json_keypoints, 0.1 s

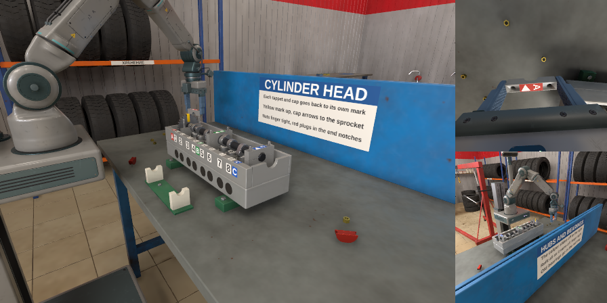R 586 126 950, 1 0 -100, 18 -98 0, 83. Base. Camera 78 -841 1156, 54 77 -34, 82 -57 -1
{"arm": {"points": [584.8, 125.3, 1069.9, 577.1, 176.3, 950.0, 595.5, 75.1, 949.9]}, "base": [0.0, 0.0, 0.000]}

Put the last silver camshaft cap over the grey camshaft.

{"arm": {"points": [559.9, 82.2, 1095.4, 534.9, 120.8, 975.2, 586.8, 43.6, 975.6]}, "base": [-0.1, 0.0, 0.000]}
